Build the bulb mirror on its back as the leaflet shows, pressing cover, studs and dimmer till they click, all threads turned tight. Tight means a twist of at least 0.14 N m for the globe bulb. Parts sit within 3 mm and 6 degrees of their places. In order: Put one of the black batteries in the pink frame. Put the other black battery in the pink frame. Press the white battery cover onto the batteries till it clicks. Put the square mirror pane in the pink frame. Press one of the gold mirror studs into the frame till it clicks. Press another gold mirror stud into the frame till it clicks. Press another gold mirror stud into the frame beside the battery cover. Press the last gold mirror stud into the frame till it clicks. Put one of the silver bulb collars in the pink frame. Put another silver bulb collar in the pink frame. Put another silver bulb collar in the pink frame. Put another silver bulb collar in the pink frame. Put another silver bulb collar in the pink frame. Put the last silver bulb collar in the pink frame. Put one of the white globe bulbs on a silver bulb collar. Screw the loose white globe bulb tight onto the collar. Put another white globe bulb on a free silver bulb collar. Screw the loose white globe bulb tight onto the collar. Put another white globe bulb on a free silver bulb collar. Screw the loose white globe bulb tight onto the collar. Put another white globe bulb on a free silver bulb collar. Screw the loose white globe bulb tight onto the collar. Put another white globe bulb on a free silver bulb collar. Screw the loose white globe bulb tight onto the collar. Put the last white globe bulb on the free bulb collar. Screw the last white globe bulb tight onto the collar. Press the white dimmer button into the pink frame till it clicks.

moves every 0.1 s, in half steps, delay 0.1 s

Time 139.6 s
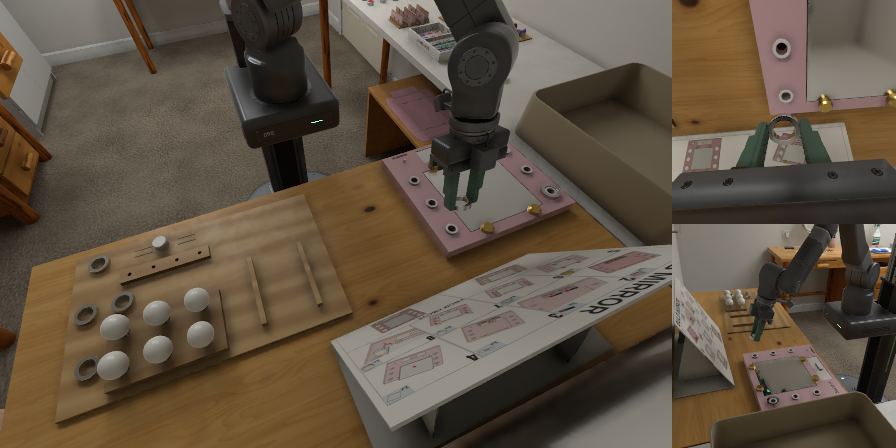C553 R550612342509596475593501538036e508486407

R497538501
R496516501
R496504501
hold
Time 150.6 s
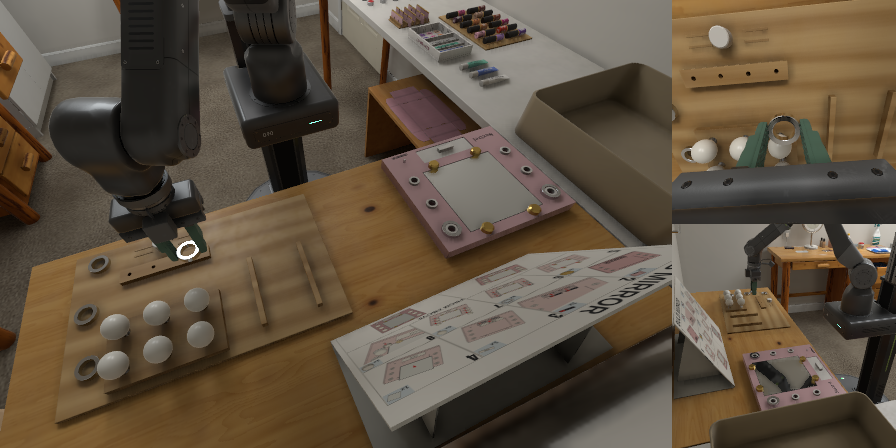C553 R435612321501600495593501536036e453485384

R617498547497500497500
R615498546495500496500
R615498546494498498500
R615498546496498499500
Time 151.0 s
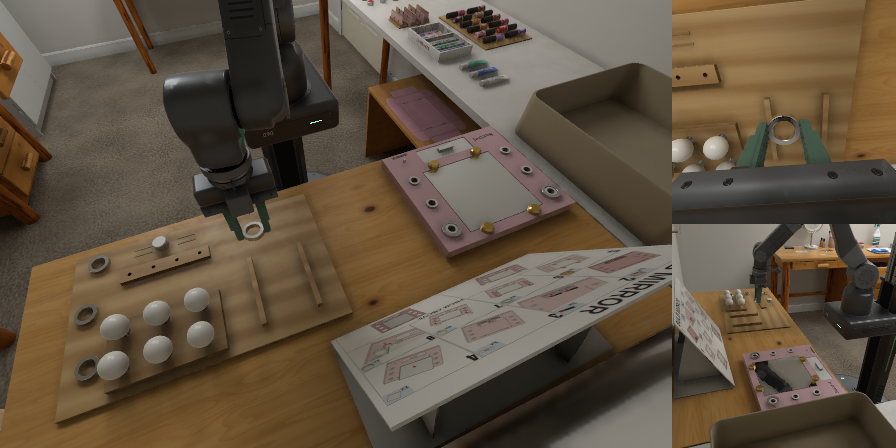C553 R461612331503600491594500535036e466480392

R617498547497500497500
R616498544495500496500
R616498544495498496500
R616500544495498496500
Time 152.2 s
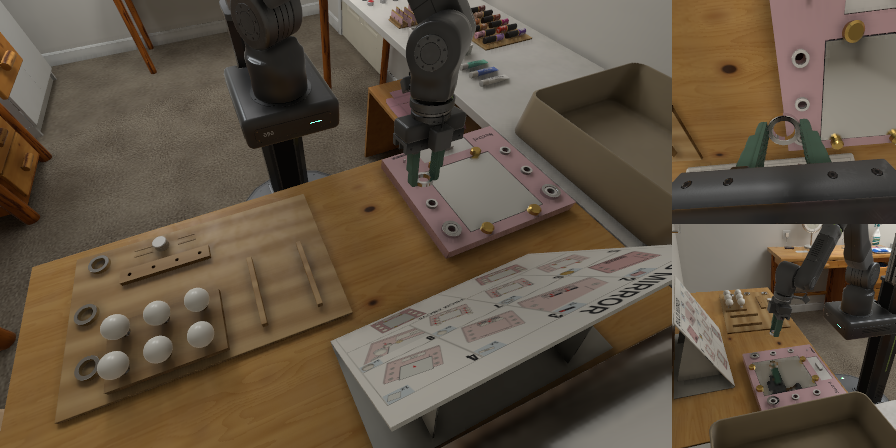C553 R539612360507598481593500537036e502480414

R616498544495500496500
R614498544
R614498544496498499500
R614500544495498496500
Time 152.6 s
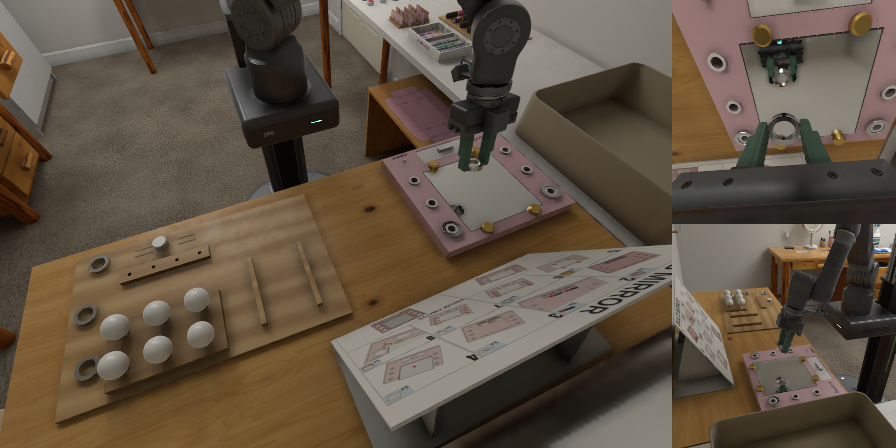C553 R565612369508597478593500537036e514485421

R610510542
R603522540497500497500
R586532534
R565536527
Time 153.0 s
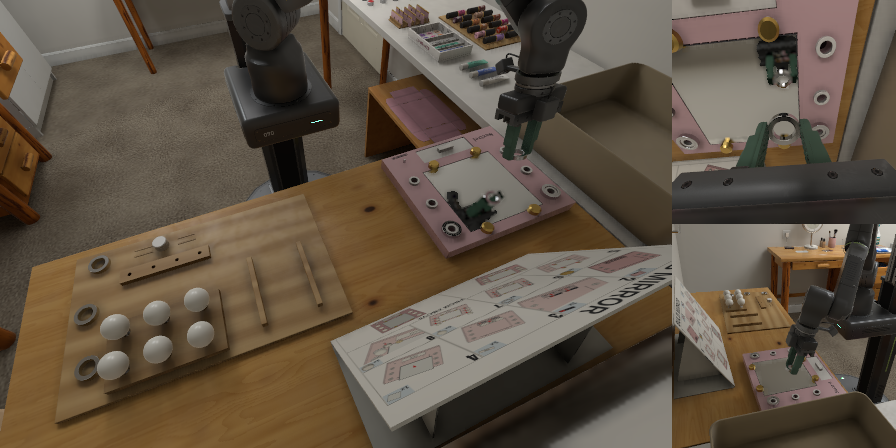C553 R590614378510596475593500537036e527493427

R543530517
R524520510
R511508506
R501500503
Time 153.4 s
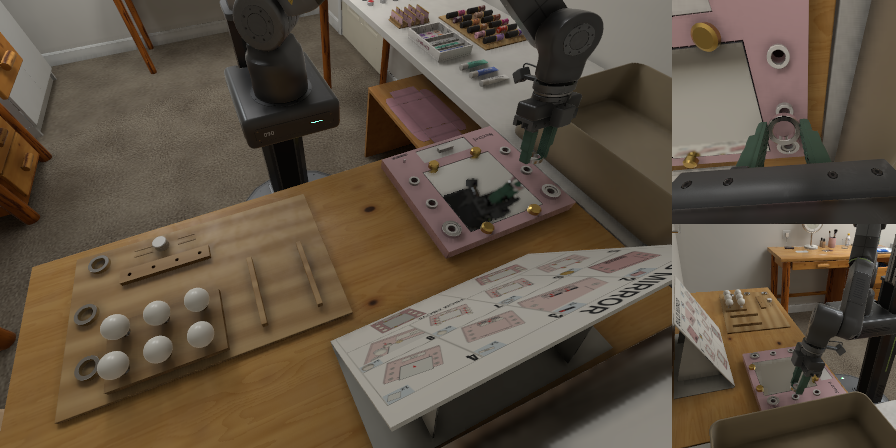C553 R601621382510596475593500537036e536501428

hold
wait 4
R496498501
R494498500
hold
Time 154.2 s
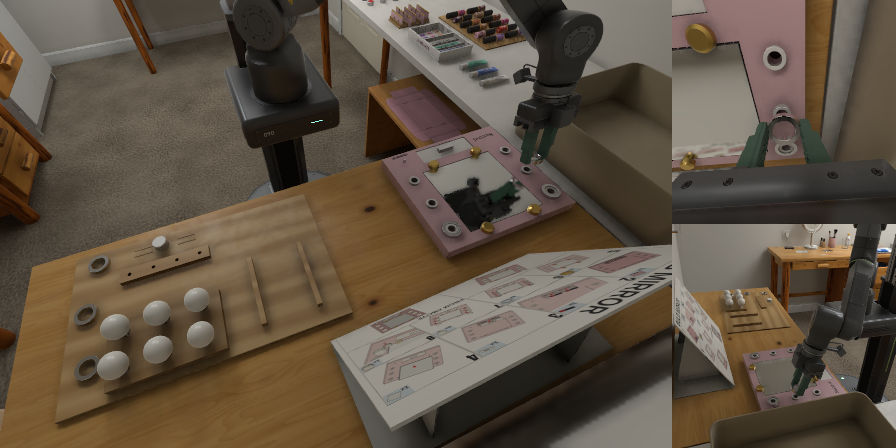C553 R601622382510596475593500538036e536501428

hold
hold
R497508501
R497520503500498500500
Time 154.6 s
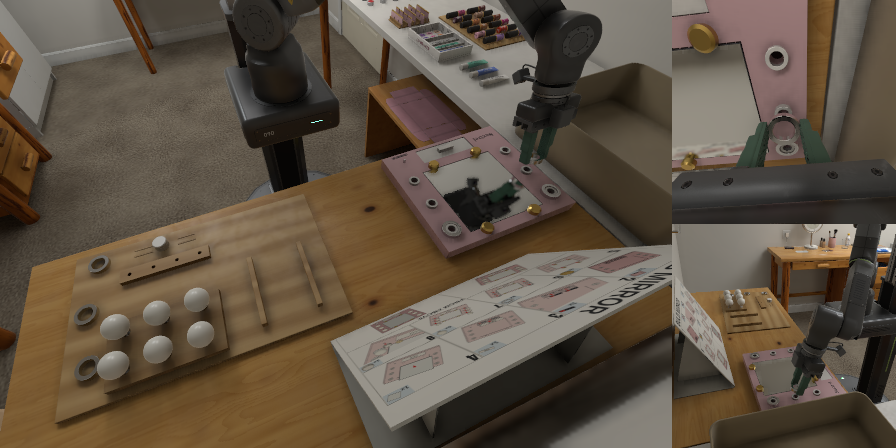C553 R601622382510596475593500538036e536501428

R497522503
R497518501
R498514499
R498510499
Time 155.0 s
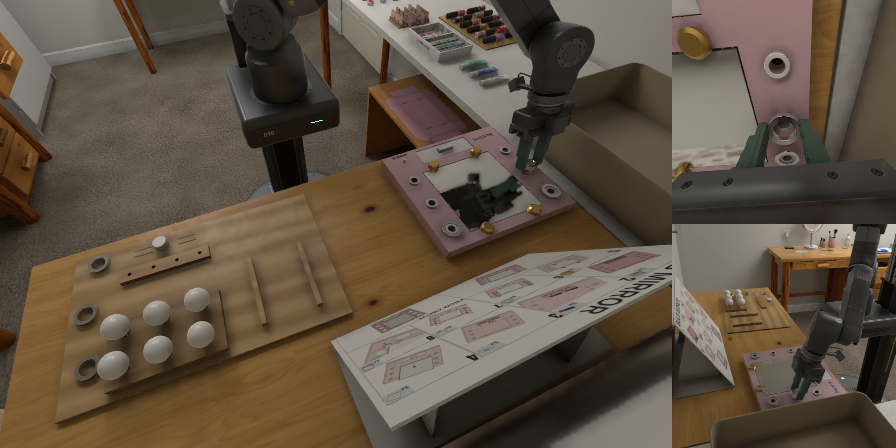C553 R601627383511596475592500538036e538504428

R499504497
R499502496
R499504496506500502500
R499504496511500506500
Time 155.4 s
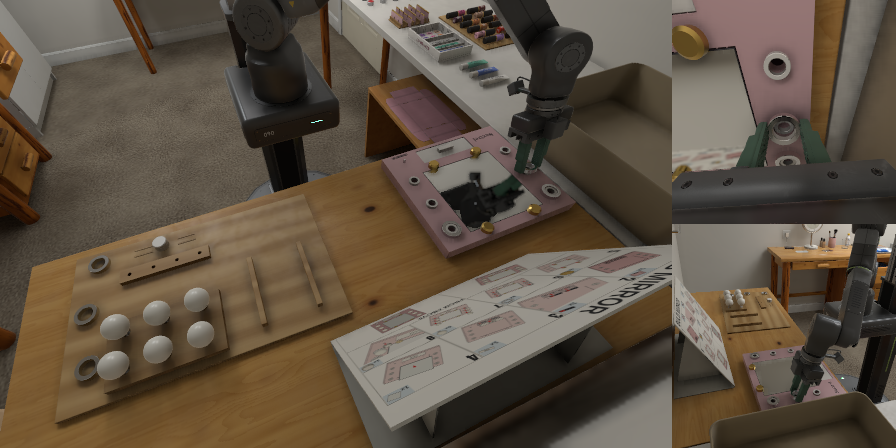C553 R601628382510596476592500538036e539505427

R499504497518500508500
R498504499526500511500
R498502499528500512500
R499500502523500508500
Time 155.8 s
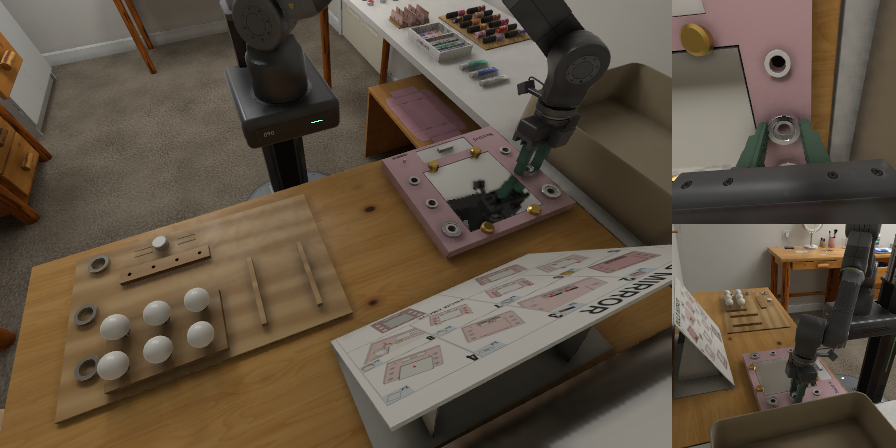C553 R601629382503600492592500538036e540508423

R497498501511500504500
R497498501504500501500
hold
hold
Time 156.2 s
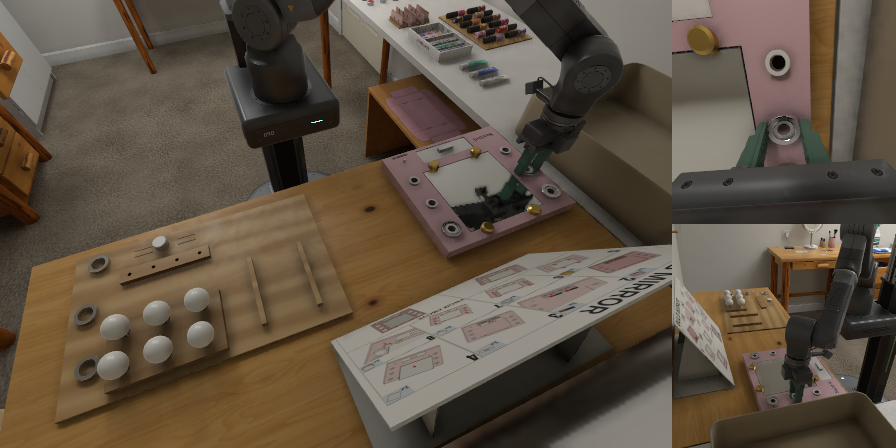C553 R601630382500600500592500538036e541511420

R497498501500500500512
hold
hold
hold
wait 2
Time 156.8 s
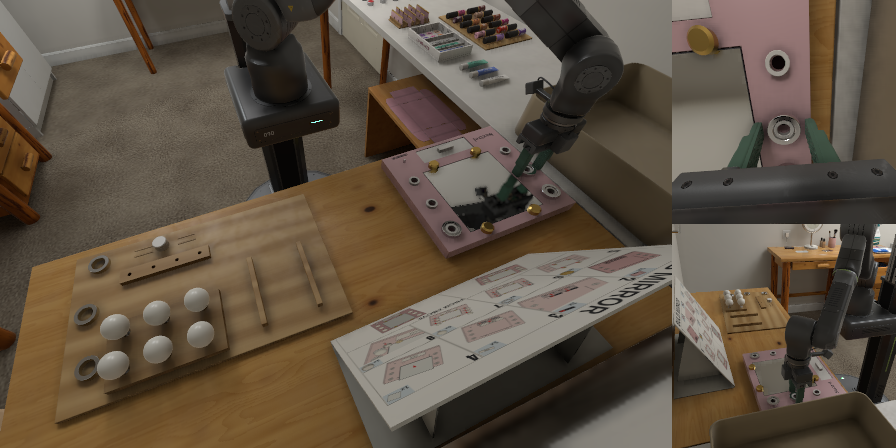C553 R601630382500600500592500538048e541511420

R498494499
R496480499
R488466498
R460462493
R431466485
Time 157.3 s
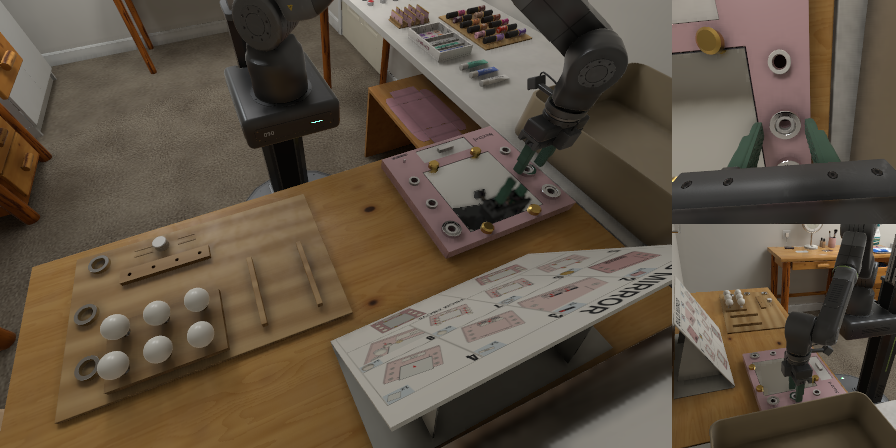C553 R600626382500600500592500539048e539508420

R403474475500502500500
R385482471
R377488470
R375490469
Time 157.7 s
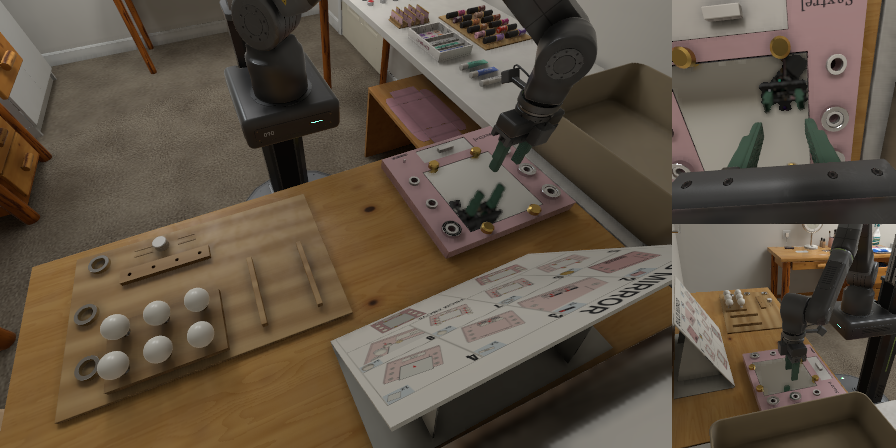C553 R580620377500600500593500538048e528497417

R375492469
R375496469
R375498469
R375498469
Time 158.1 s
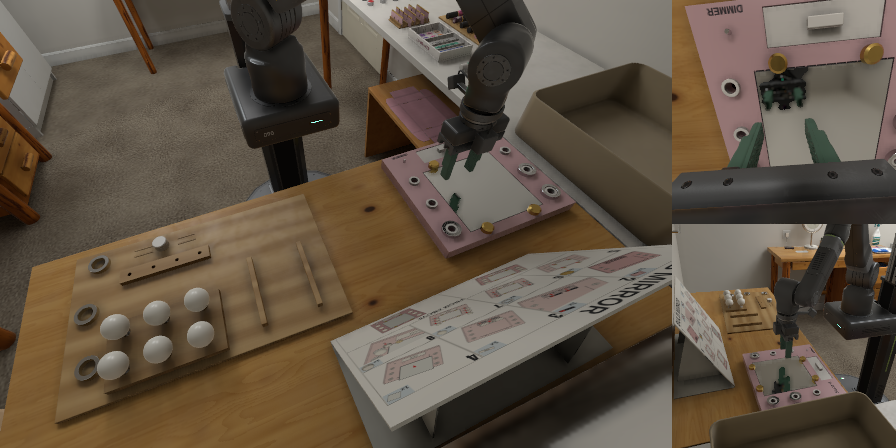C553 R553619370500600500593499538048e514488413

R375498469499502502500
R375498469
R377498470
R377500470
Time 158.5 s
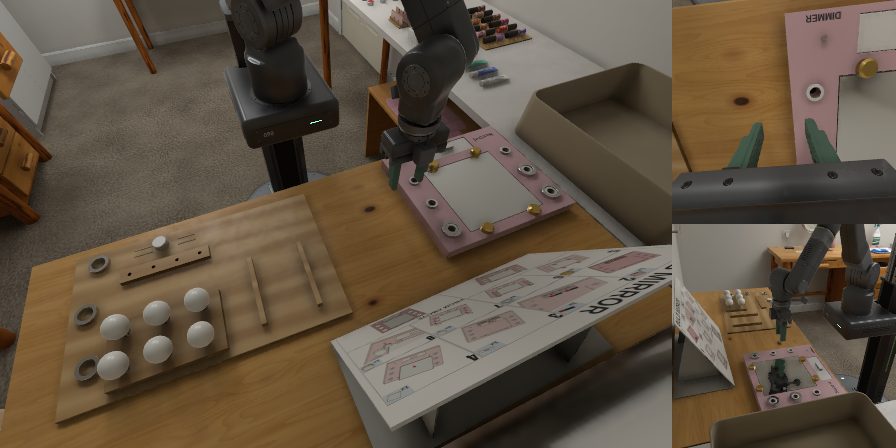C553 R525619363500600500593500537048e501482407

R375498469
R375498469
R376498468
R376500468497502501500
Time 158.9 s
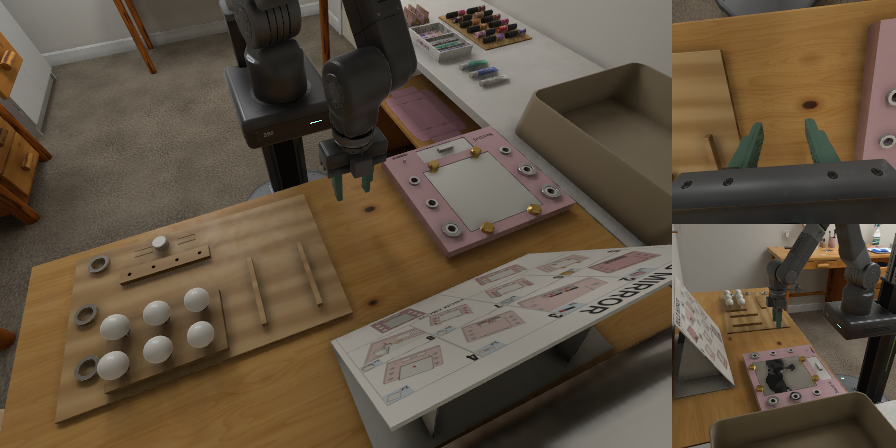C553 R498619357500600500593500537048e488480401

R376500468
R377500470
R377498470
R376498468
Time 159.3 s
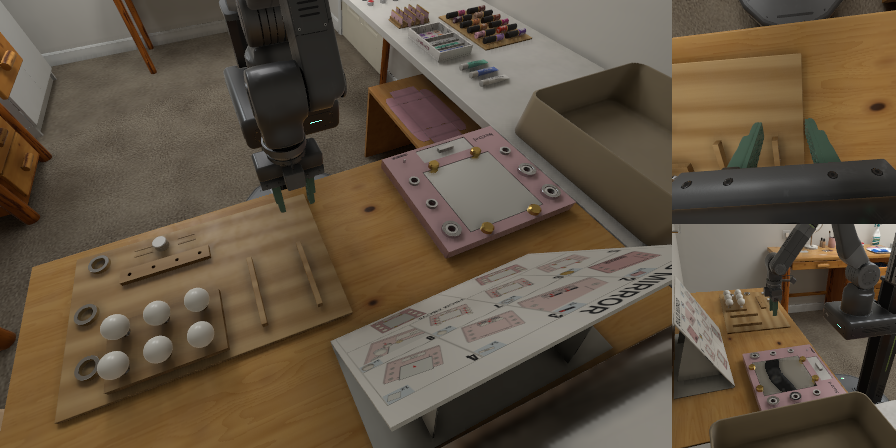C553 R471619350501600500593500536048e473479395

R376500468
R376500468
R376498468501502503500
R376498468
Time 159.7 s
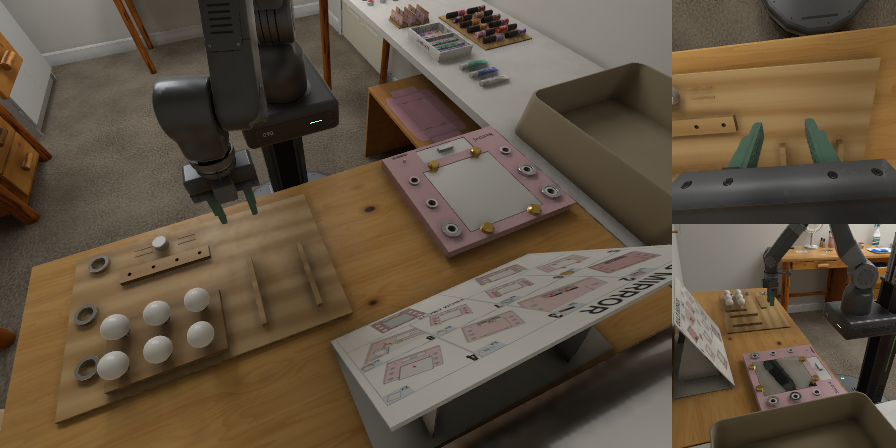C553 R443619343501600500593500536048e458481389

R376500466
R376500466
R378498468
R378498468
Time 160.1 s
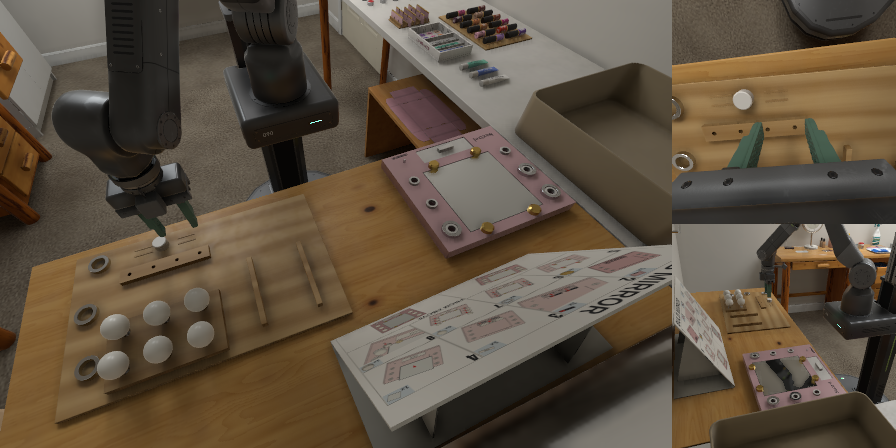C553 R416619336500600500594500535048e442486384

R380500469
R385506471500502500500
R402516477
R426526483
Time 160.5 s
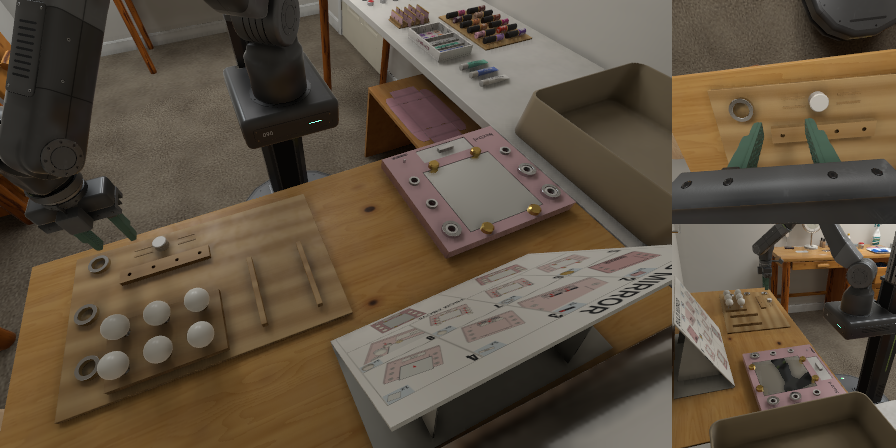C553 R389620330501600501594499535048e427493380

R451526487
R470520494
R485510499
R497502501497500501500
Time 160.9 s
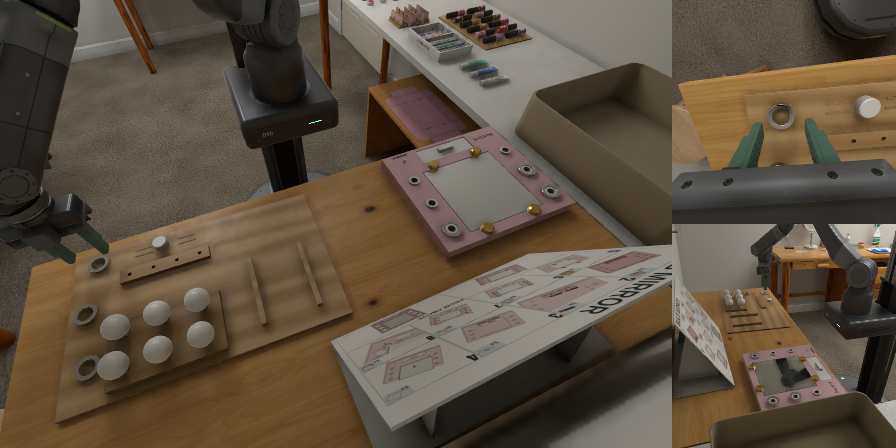C553 R376625327501600501594499535048e419501375

hold
hold
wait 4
R503498503
hold
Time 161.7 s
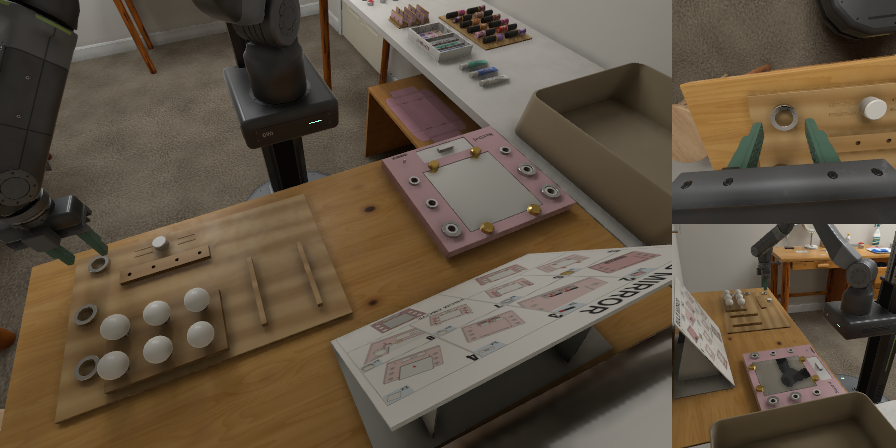C553 R376626326500600500594500535048e419501375

hold
hold
R502514501
R500530500
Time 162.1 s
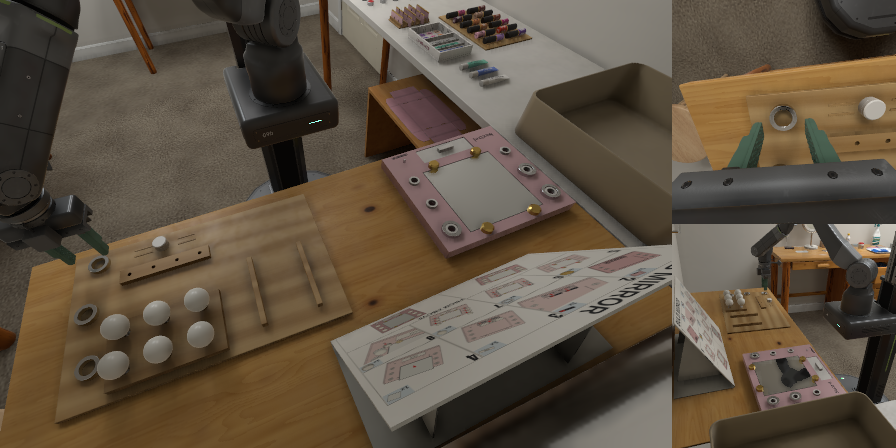C553 R376626327500600500594500535048e419501376

R500536500
R499532502
R501522503
R501510503
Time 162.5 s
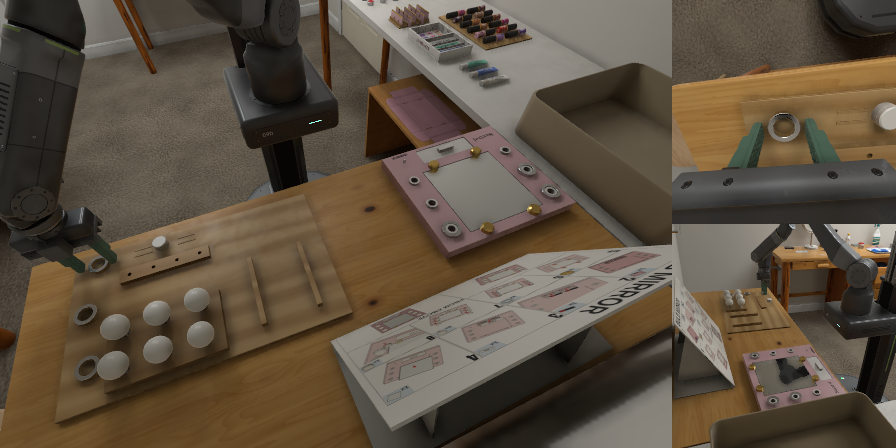C553 R376634326500600500594500535048e417505372

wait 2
R501498503500500500460
R501498503500500500460
R502498501500500500460
R502498501500500500460
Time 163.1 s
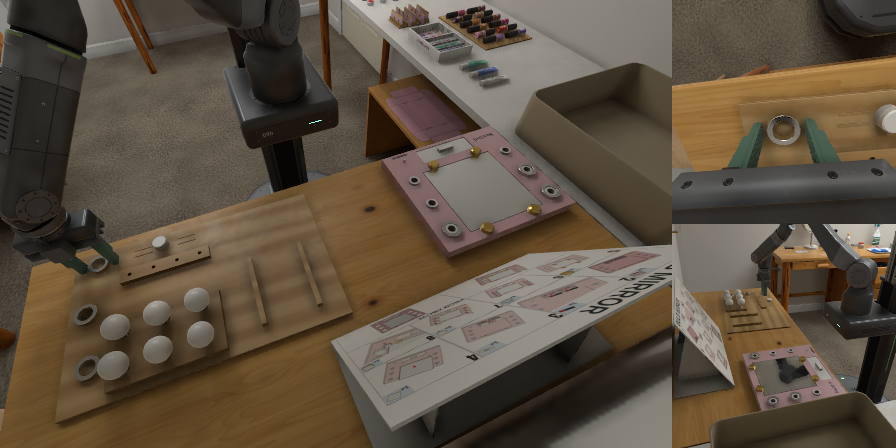C553 R376635326500600500594500535044e417506372

R501498503500500500490
R499498502500500500490
R499498502500500500490
hold
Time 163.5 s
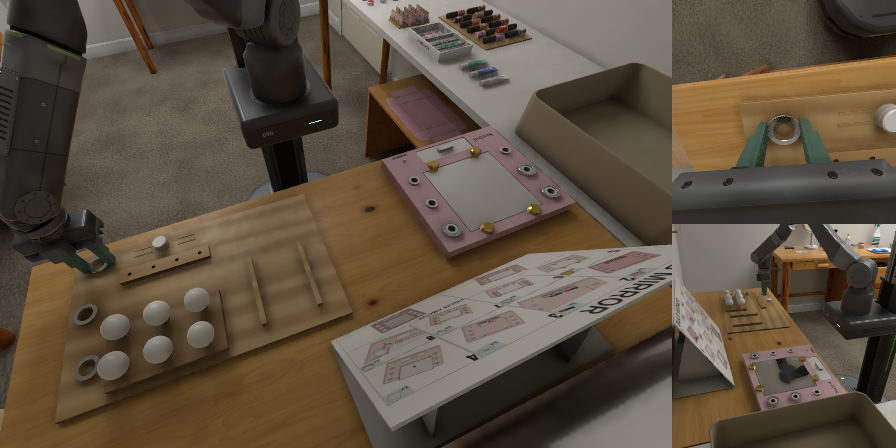C553 R376635326500600500594500535036e417506372

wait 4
R501480503
R505460504
R523442508
R547436512498500499500
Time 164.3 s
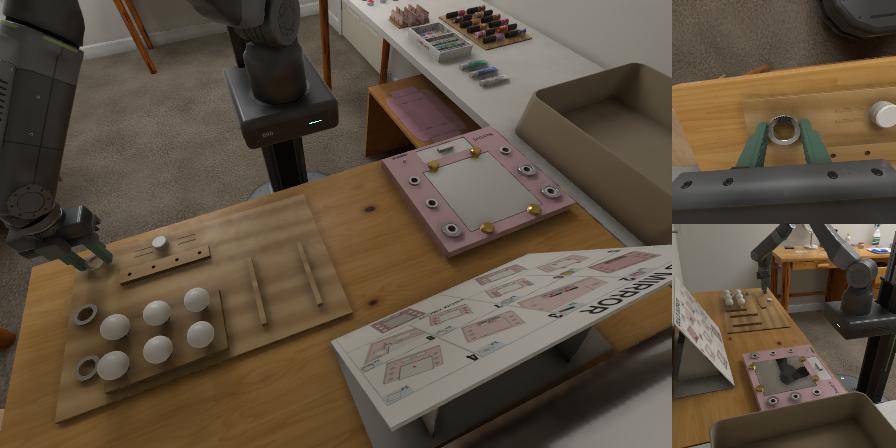C553 R376631326500600500594500535036e418503373

R581442517496500499500
R609458523494500498500
R621470525494498498500
R622478525494498498500
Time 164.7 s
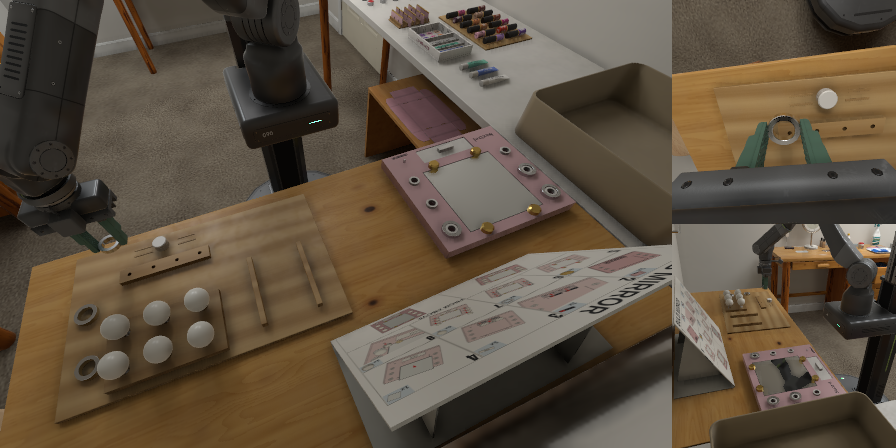C553 R393619330501600497594500535036e429491381

R624484526495500496500
R624490528495500496500
R624496528495498496500
R626498527493498495500
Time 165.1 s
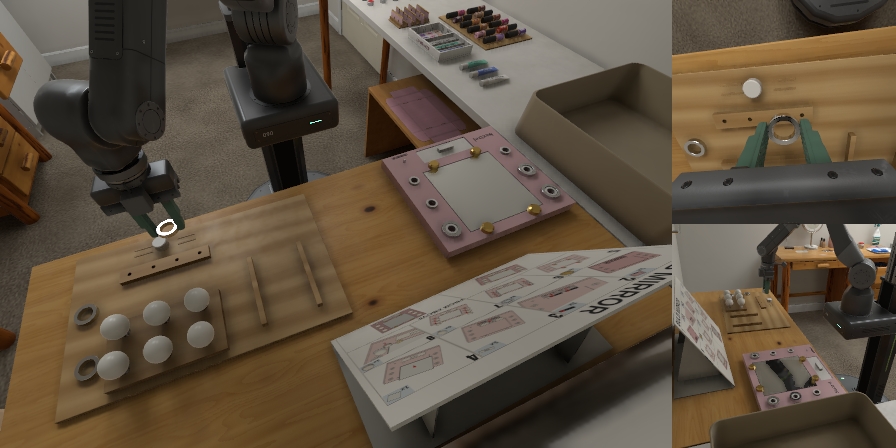C553 R420616335502600493594500535036e444482388

R626498527492500497500
R624498526494500498500
R624498526495500496500
R624498526493498495500
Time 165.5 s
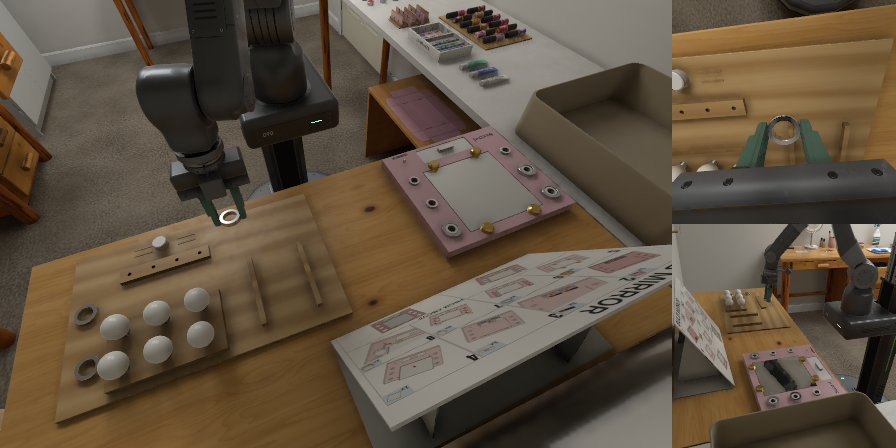C553 R448615340503599489593501536036e459478394

R626500527493498495500
R626500527495500496500
R624498526495500496500
R624498526493498495500
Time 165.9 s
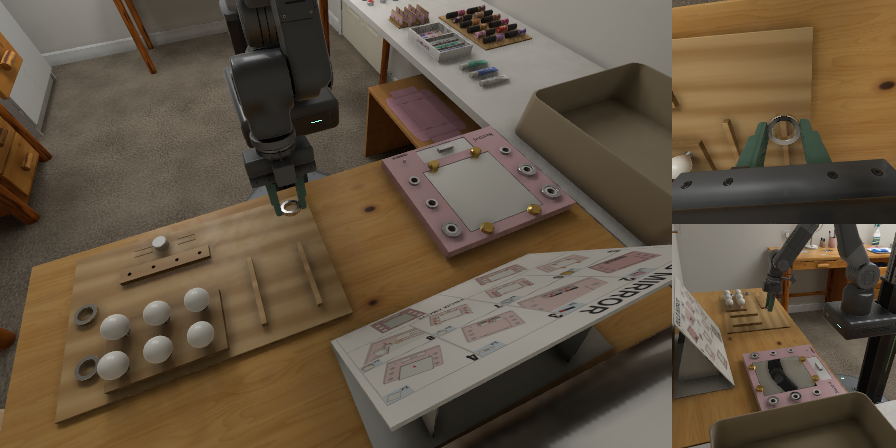C553 R476616346505599484593501536036e474476399

R626498527493498495500
R627498525495498496500
R625498524495498496500
R625500524495500496500
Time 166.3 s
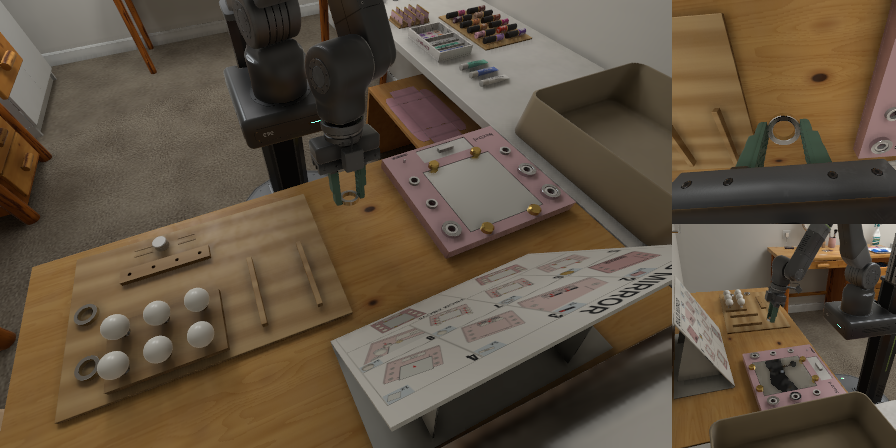C553 R503615351507598480593501537036e487477406

R623502524495500496500
R619504522495498496500
R599514520495498496500
R577524516
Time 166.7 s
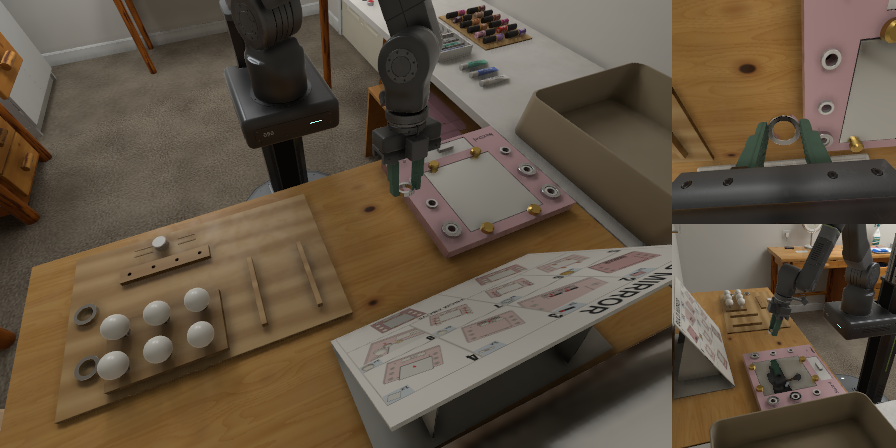C553 R530616356509597476593500538036e501480411

R552526509
R532520507
R514510503
hold
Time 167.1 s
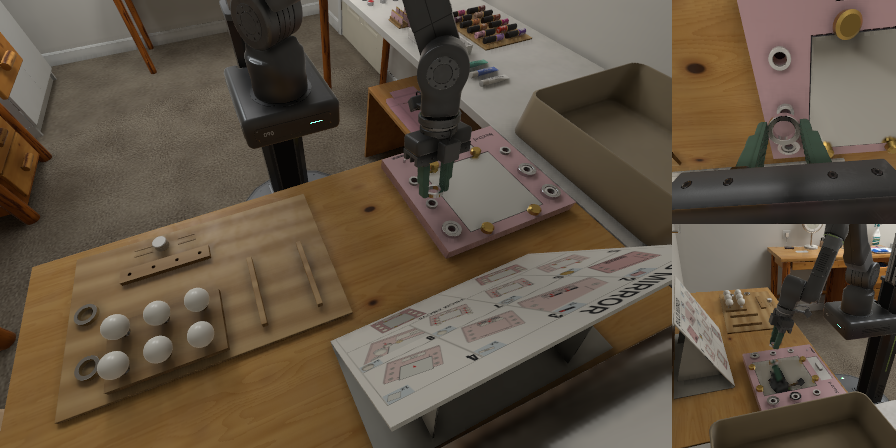C553 R543621359510596475593500538036e510485411

hold
hold
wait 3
R496498501
hold
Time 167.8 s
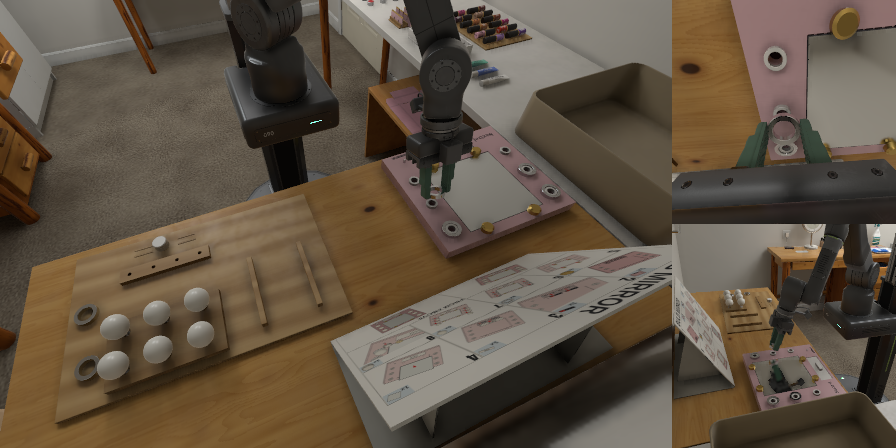C553 R544622359511596475593500538036e510486411

hold
hold
R496510501
R496520501
R497522501
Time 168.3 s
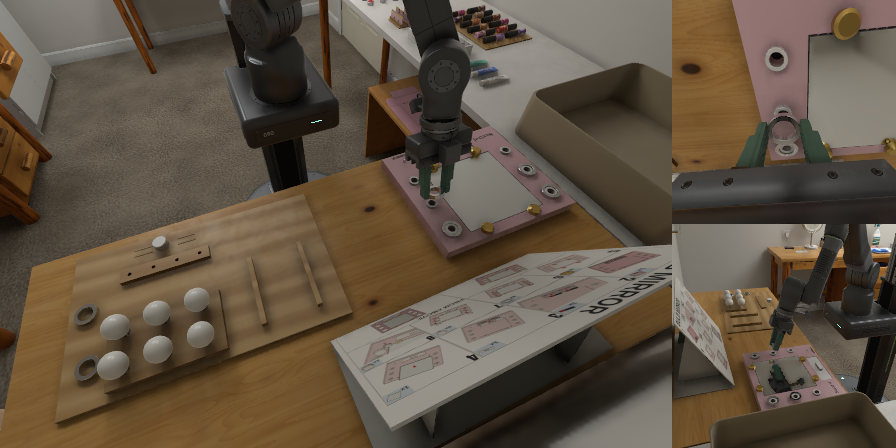C553 R543622359511596475593500538036e511486410

R497520501
R498514499
R498508499
R501506498
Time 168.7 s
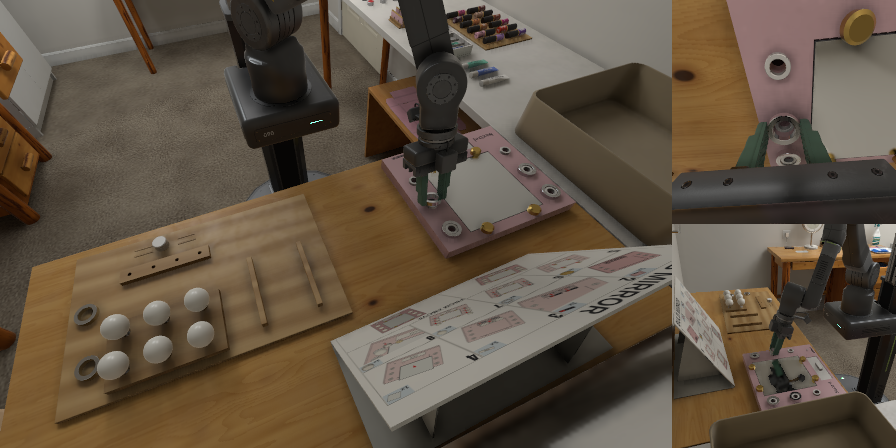C553 R543627359510596475593500538036e513489408

R499504496
R498504495503500503500
R498504495511500506500
R497504497520502509500
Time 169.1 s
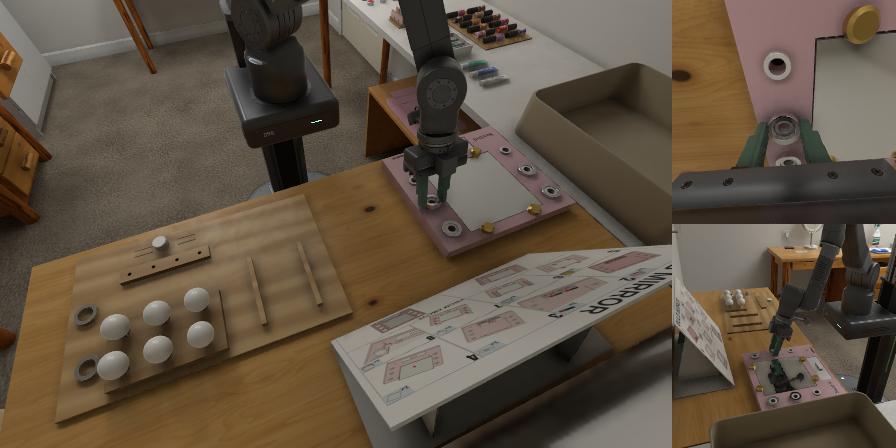C553 R543628358510597476592500538036e514490407

R498504499528502512500
R497502501528500512500
R497500501522498510500
R497498501511500506500
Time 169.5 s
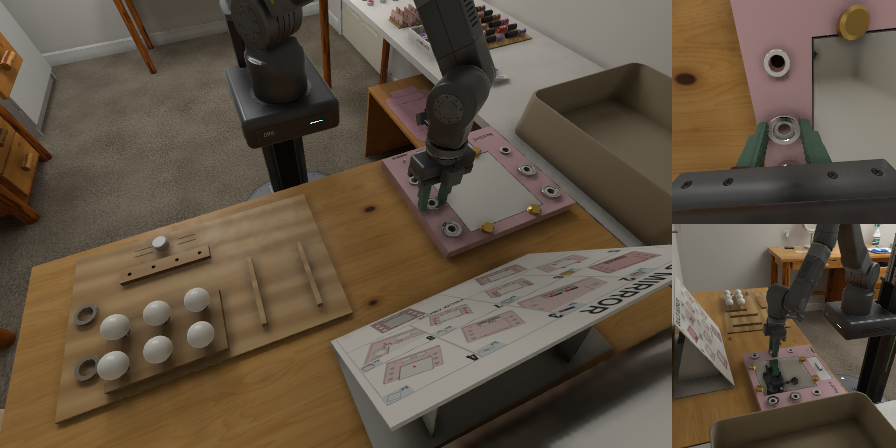C553 R543630358502600495593500537036e515493403

hold
R497500501500500500500
hold
hold
R497500501500500500512
